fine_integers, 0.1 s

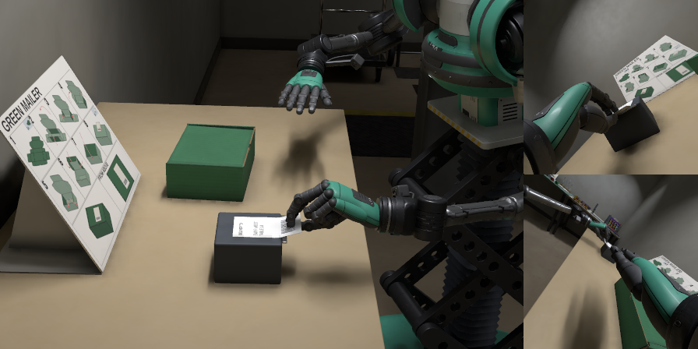R 370 -76 886, 18 41 -89, 35 82 45, 30, tips 56 104 74, 27 143 97, 4 153 102, -18 147 96, -40 123 85. L 505 331 865, 82 -18 -55, -54 12 -84, 0, tips 15 -41 123, 24 -53 125, 6 -53 124, -10 -41 57, -21 -41 52. Base. Camera 821 1468 1446, -20 -90 -39, -98 21 2
36969,-7612,88570,5866,29118,6874,2963,5581,10356,7426,2732,14338,9718,400,15299,10186,-1809,14676,9562,-4002,12274,8520,50466,33066,86510,-14693,18207,-9826,0,1508,-4079,12303,2350,-5297,12545,616,-5347,12410,-1017,-4124,5691,-2143,-4068,5189,0,0,0

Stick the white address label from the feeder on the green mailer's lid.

36856,-7588,88665,5850,29101,6869,2961,5578,10357,7428,2725,14301,9710,395,15300,10183,-1805,14698,9563,-4085,12300,8465,49606,33317,88180,-14673,18206,-9815,0,1612,-4901,12038,2172,-4496,12178,616,-5039,12218,-1050,-4150,5630,-2107,-4083,5177,2,-2,7
